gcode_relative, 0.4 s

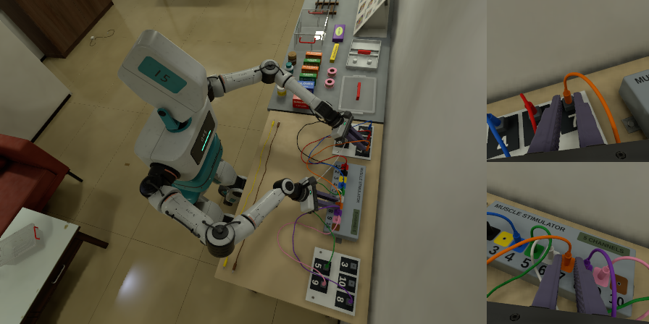R 667 -58 80, 74 19 -64, 24 -97 0, 20. L 758 259 58, 76 -15 -64, -20 -98 -1, 20. Base. Camera 594 -500 1129, -28 45 -85, 95 28 -17

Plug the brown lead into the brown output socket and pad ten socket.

T1 G91 G1 X-49.4 Y-27.5 Z35.2 A-9.4 B9.1 C6.9 S19.5
T2 G91 G1 X-51.2 Y11.3 Z36.2 A9.3 B8.8 C-7.5 S19.5
